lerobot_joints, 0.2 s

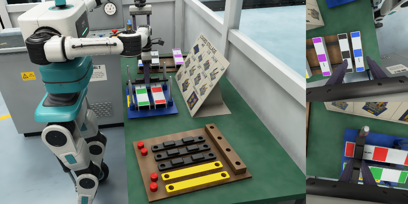R joints 88 -5 -99 80 -90 81 78, 404 97 905, 0 0 -100, 12 -99 0, 29. L joints 96 84 -83 105 94 -102 -68, 380 460 1038, 0 0 -100, -100 -1 0, 68. Torso joints 399. Base. Camera 440 -1099 1539, -1 84 -55, 100 -2 -4
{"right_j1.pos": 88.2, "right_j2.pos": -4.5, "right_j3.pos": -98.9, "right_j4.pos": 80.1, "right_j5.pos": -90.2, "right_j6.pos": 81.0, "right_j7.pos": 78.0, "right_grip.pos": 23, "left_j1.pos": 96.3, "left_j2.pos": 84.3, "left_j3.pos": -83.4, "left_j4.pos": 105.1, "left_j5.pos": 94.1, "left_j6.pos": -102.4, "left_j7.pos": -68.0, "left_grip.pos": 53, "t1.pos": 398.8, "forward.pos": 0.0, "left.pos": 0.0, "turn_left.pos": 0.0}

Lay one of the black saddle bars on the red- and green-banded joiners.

{"right_j1.pos": 87.6, "right_j2.pos": -4.5, "right_j3.pos": -99.5, "right_j4.pos": 80.1, "right_j5.pos": -90.8, "right_j6.pos": 80.3, "right_j7.pos": 78.1, "right_grip.pos": 1, "left_j1.pos": 96.3, "left_j2.pos": 84.3, "left_j3.pos": -83.4, "left_j4.pos": 105.1, "left_j5.pos": 94.1, "left_j6.pos": -102.4, "left_j7.pos": -68.0, "left_grip.pos": 53, "t1.pos": 398.9, "forward.pos": 0.0, "left.pos": 0.0, "turn_left.pos": 0.0}
